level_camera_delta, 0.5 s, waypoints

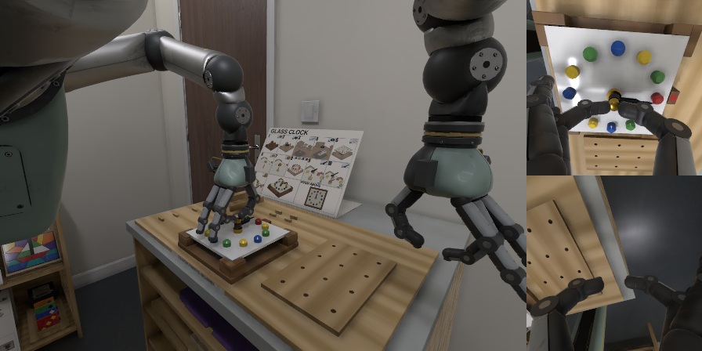R 232 178 312, 0 100 -1, 51 0 -86, 24, tips 0 -22 129, 23 103 129, 0 20 131, -23 101 131. L -59 226 536, 0 100 0, 71 0 71, 8, tips 0 14 128, 23 -82 143, 0 -12 130, -23 -82 143. Base. Camera 303, 0 22 98, 100 0 0

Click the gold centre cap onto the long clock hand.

R500500500500500500501t500499500i500500500m500500500r500502498 L499504500500500500492t500493496i500504502m500511495r500504502 B500500500
